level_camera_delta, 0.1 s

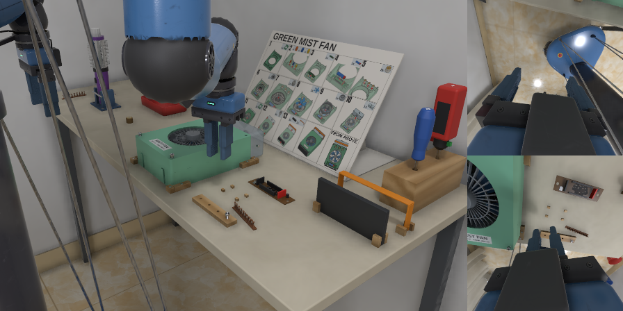R -30 355 785, 0 100 0, 87 0 -50, 21. L -407 284 874, 0 100 0, 61 0 -79, 94. Base. Camera 451, 0 42 91, 100 0 0

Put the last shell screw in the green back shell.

R507515450500509500500 L500500500 B500500500
